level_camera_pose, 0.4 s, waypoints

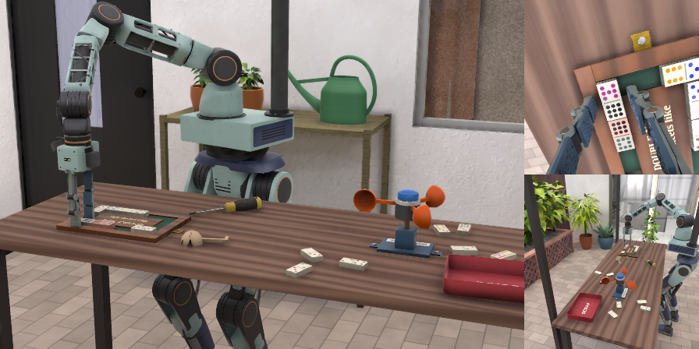R -449 555 1795, 0 100 0, 36 0 93, 46. Base. Camera 590, 0 24 97, 100 0 0
R388639699500600500536500593046 B500500500

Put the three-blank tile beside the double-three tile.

R388636699500600500536500593046
